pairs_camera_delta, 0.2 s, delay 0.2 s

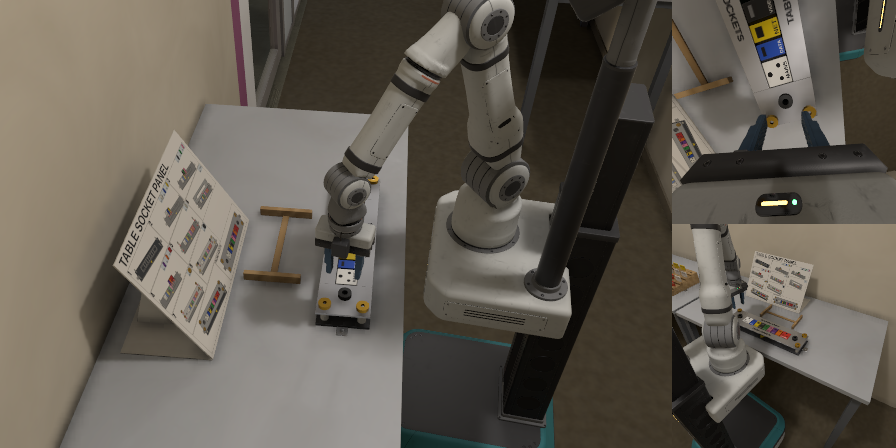R 16 94 1396, -2 74 68, 96 20 -19, 49. Base. Camera 1145, 1 -73 -68

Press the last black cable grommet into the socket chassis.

position x=-4 y=-34 z=-35 rotation rx=+0.1 ry=+0.1 rz=-0.1 grip=+11 | base forward=+0 left=+0 turn_left=+0.0
